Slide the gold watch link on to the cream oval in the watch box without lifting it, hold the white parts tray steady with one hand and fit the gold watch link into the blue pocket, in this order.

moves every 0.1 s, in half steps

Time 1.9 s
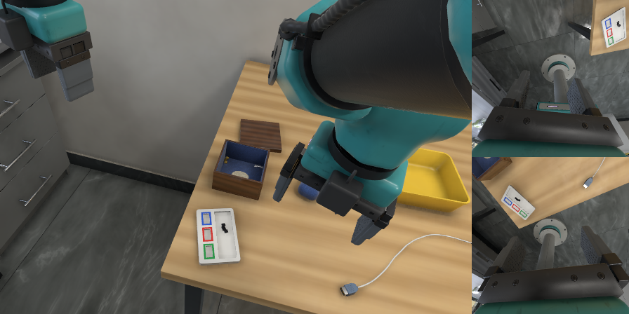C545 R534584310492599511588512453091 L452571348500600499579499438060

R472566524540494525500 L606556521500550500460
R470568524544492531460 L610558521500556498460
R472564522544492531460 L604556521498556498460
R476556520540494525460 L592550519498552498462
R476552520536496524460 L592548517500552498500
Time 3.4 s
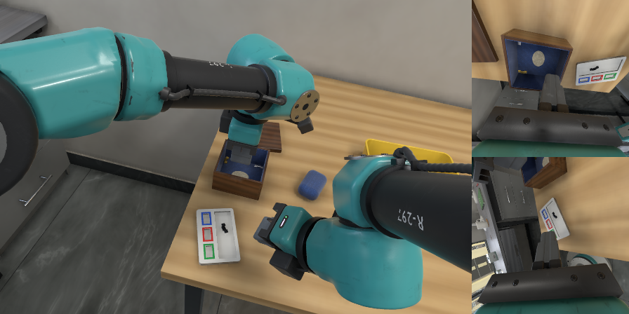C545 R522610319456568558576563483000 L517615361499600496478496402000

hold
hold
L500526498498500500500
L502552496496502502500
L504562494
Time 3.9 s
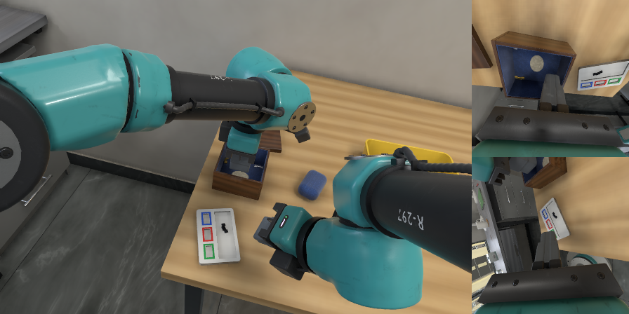C545 R522610319456568558576563483000 L517623360498600495478494403000

L502552490
L498532480
L494510472
L494498470
L494500474
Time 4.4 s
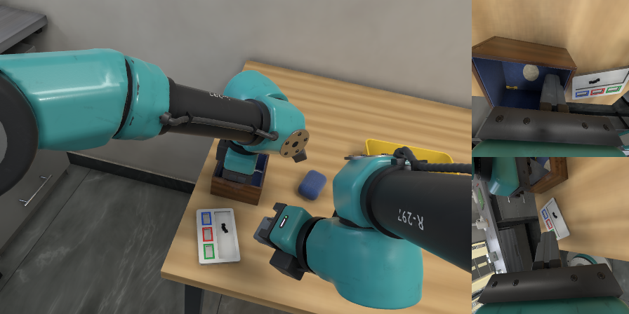C545 R522610319456568558576563483000 L516628355499600495478495403000

L496500484
hold
hold
L496504526
L493508552
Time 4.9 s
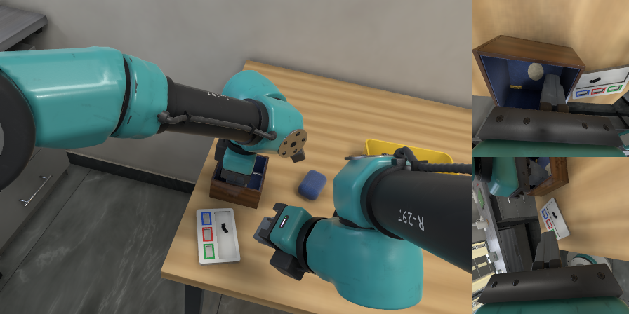C545 R522610319456568558576563483000 L515629357498600495478494403000

L491510566
L493508562
L493512548
L496514526
L498518512
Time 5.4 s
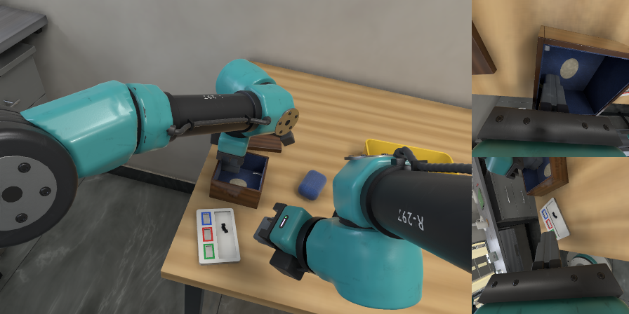C545 R522610319456568558576563483000 L513632369498600495478494403000

L500518502
L506512492
L512506484
L514506478500502500500
L514506478
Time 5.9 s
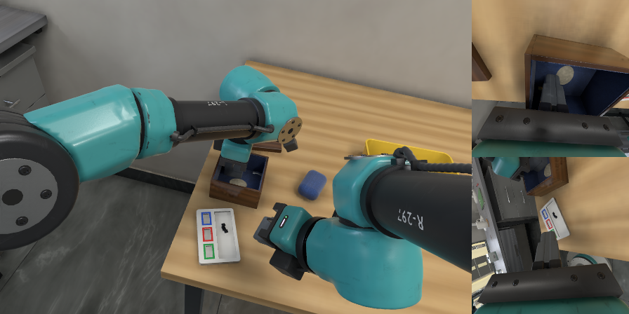C545 R522610319456568558576563483000 L515633366498600495477495403000

hold
L504506494
hold
hold
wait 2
L500498498
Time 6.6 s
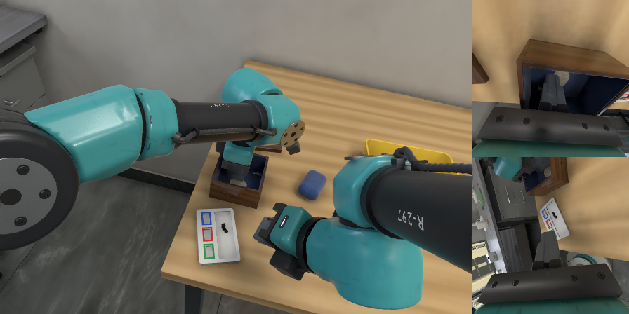C545 R522610319456568558576563483000 L516633365498600495477495403000

L500492500
L494492506
L486498508
L488506506
L498510502
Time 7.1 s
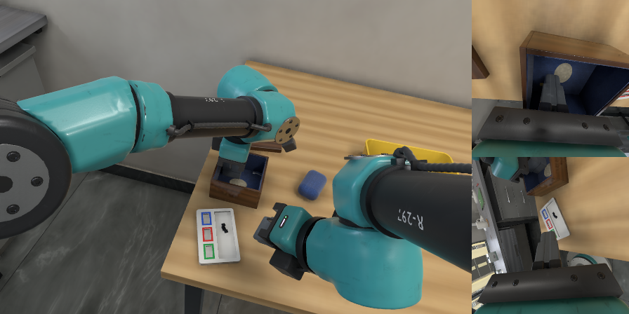C545 R522610319456568558576563483000 L514633366498600495477495403000

L508510490
L514506478
L520506470
L522508468
L520506468
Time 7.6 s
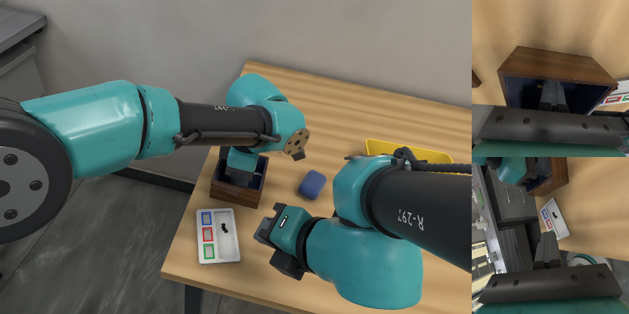C545 R522610319456568558576563483000 L518633360498600495477495403000

L516506472
L512498482
L506490494500500498532
L500488508502500498500
L500492514506500498500
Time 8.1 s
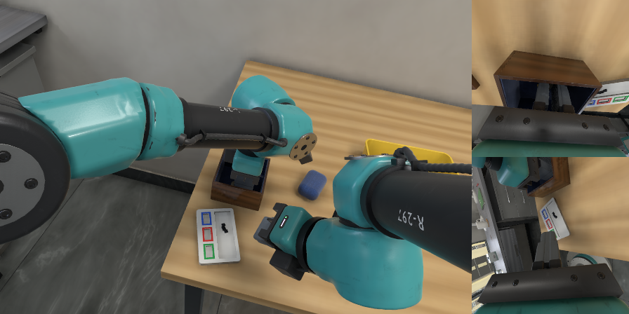C545 R522610319456568558576563483000 L520632358499600497477496403014

L502498514506500498500
L502496512506500498500
L500500508
hold
hold
hold
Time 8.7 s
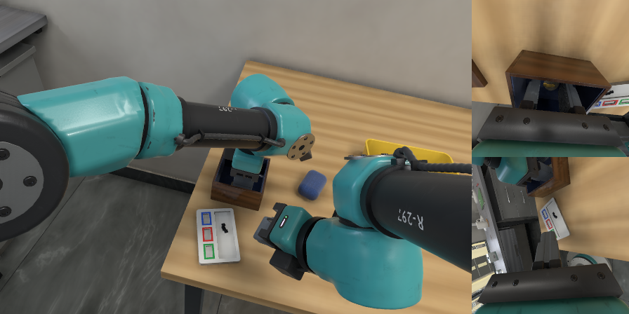C545 R522610319456568558576563483000 L520631360500600500477500403032

L498504500500496500500
L496510498500494500500
L496510498500494500500
L500508500
hold
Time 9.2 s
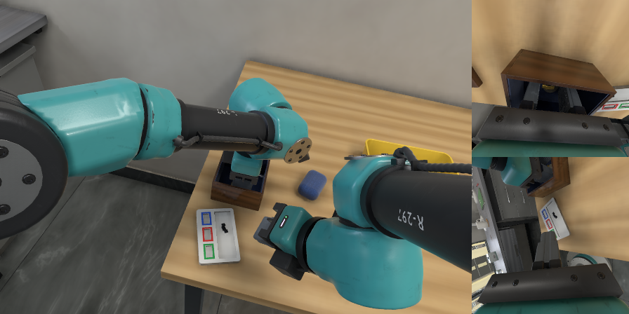C545 R522610319456568558576563483000 L520634360500600500481500402032

hold
hold
L500500500500500500484
hold
hold
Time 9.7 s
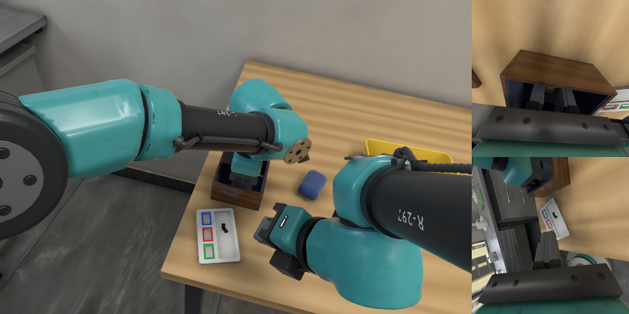C545 R522610319456568558576563483000 L520634360500600500481500402020

hold
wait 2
L500470500
L498438498
R500500500 L492416488500494500500
R498504502 L482420474500486500500
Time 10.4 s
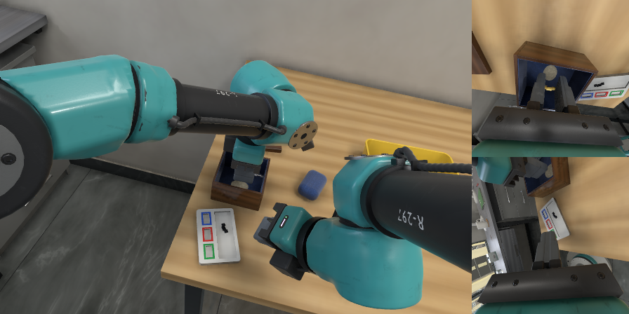C545 R522610319456568558576563483000 L520625360500600500481500402019

R490522506 L469444456500480500500
R480542512 L457480441500476500500
R476554514 L451500433500474500500
R478558516 L449512429498472500500
R482560514 L455528435498476500500
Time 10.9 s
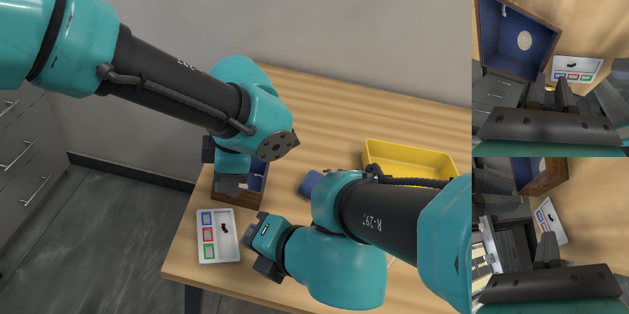C545 R518621323456569558576563482000 L508617343500600500505500400019

R488546510 L473550460500484500500
R494534506 L490562484
R500524502 L498554498
R500516500 L500534500
R500508500 L500516500
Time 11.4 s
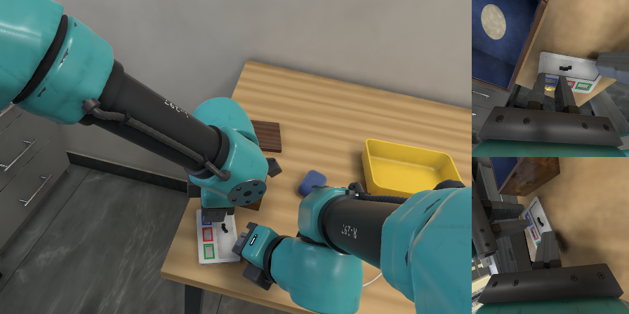C545 R516630324456568558576563482000 L505629338500600500512500401019

hold
L500500502
hold
L500502500
L500508500
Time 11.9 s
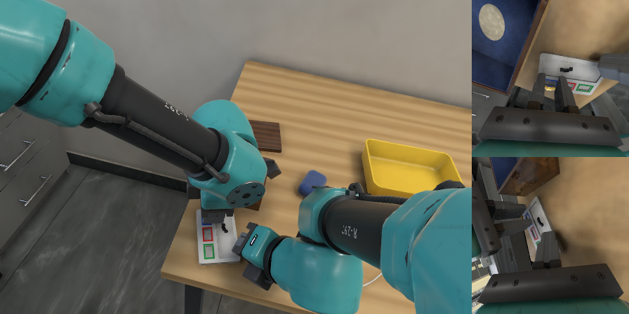C545 R516630324456568558576563482000 L505630338500600500512500401019

L500512502
L500512502
L500510502500498500500
L500508500
L500506500
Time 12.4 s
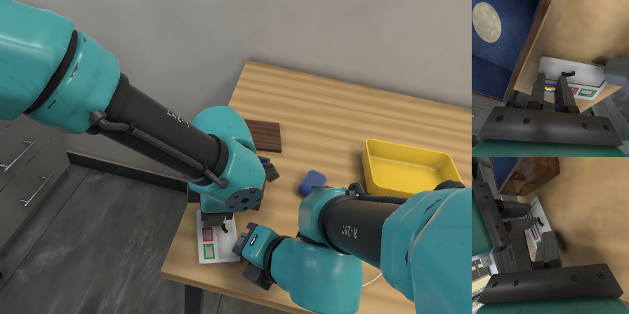C545 R516630324456568558576563482000 L505633338500600500513500401019

L500504500
hold
hold
L500502500500500500510
L500502500500500500509
hold
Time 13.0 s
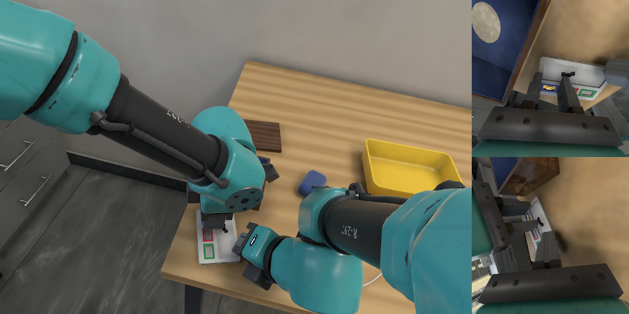C545 R516630324456568558576563482000 L505633338500600500513500401029

hold
L500494500
L498472502
R500496500 L498442504
R502474498 L494420508
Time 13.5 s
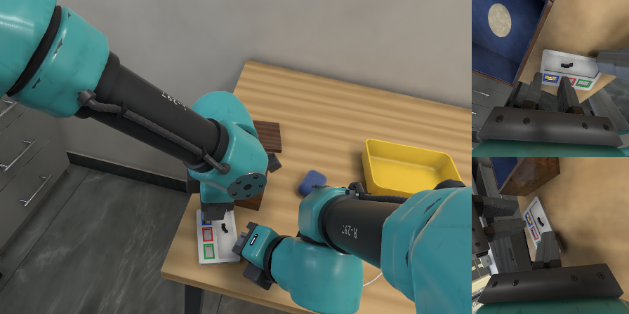C545 R516629324456569558576563482000 L504625339501600500513500401028

R508448494 L492412512
R520430486 L490422512
R528426480 L492446510
R524436482 L496472506
R518460488
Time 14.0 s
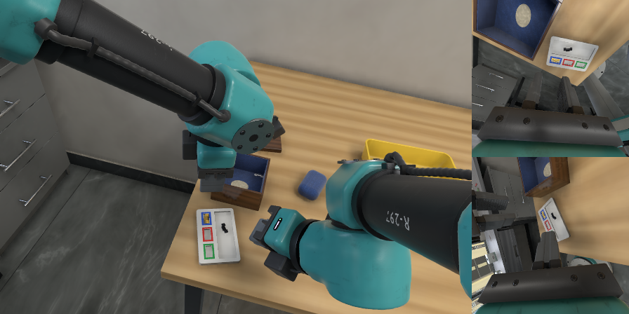C545 R522612320457568559576563482000 L502610341501600500513500401028

R510480494
hold
hold
hold
hold
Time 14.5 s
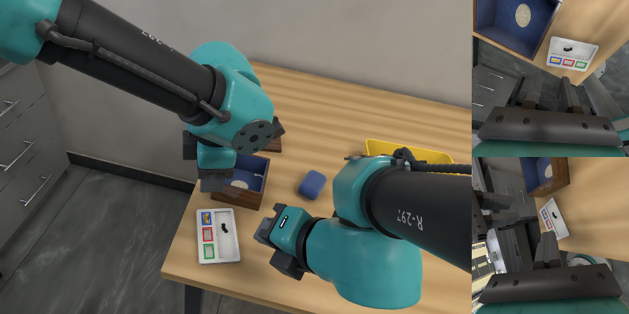C545 R522610320456568558576563483000 L502610341500600500513500401028

R500500500
hold
hold
hold
hold
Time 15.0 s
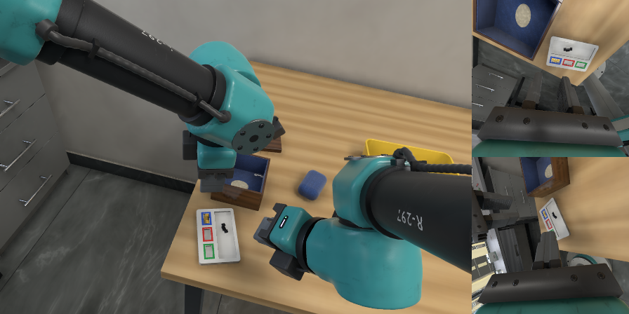C545 R522610320456568558576563483000 L502610341500600500513500401028

done
